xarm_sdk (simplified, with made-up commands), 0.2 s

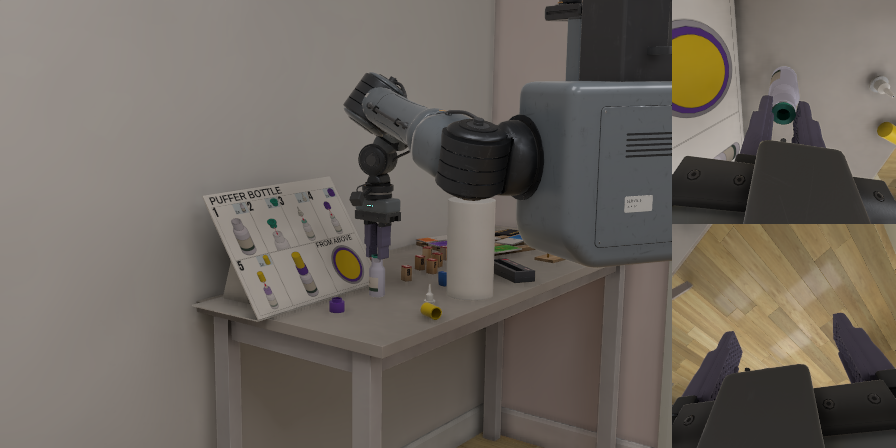R 483 -437 360, 0 0 -100, 0 -100 0, 94. L 638 149 99, 0 0 -100, -90 -43 0, 24. Base. Camera -1174 918 510, 92 -34 -17, -35 -94 0
right.set_servo_cartesian([482.6, -437.0, 360.1, 180.0, 0.0, 0.0])
right.set_gripper_position(850)
left.set_servo_cartesian([637.9, 148.6, 99.1, 179.9, 0.1, -64.3])
left.set_gripper_position(213)
base.move(0.0, 0.0, 0.0)

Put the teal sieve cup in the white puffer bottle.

right.set_servo_cartesian([482.5, -437.1, 360.1, 180.0, 0.0, 0.0])
left.set_servo_cartesian([637.8, 148.7, 98.1, 180.0, 0.2, -64.3])
left.set_gripper_position(330)
base.move(0.0, -0.1, 0.0)
